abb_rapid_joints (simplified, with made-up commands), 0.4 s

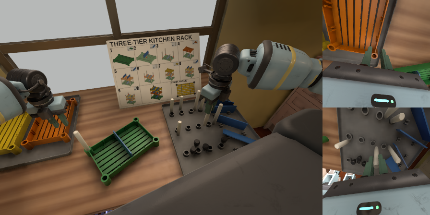R joints 91 72 -83 115 86 -90 26, 392 -369 130, 0 0 -100, 29 -96 0, 14. L joints 96 18 -96 51 -89 81 -157, 611 184 75, 0 0 -100, -18 -98 0, 24. Torso joints 504. Base. Camera 105 -33 546, 64 -29 -71, -41 -91 0
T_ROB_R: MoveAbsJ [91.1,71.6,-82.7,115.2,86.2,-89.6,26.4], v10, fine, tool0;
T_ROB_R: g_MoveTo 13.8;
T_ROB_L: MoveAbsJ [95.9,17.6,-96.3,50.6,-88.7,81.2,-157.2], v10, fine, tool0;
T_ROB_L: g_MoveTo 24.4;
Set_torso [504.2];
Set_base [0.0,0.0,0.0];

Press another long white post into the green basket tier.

T_ROB_R: MoveAbsJ [98.7,69.0,-81.5,117.5,92.0,-96.1,31.4], v150, fine, tool0;
T_ROB_R: g_MoveTo 0.0;
T_ROB_L: MoveAbsJ [96.2,17.8,-96.3,51.0,-88.7,81.3,-156.9], v10, fine, tool0;
Set_torso [503.1];
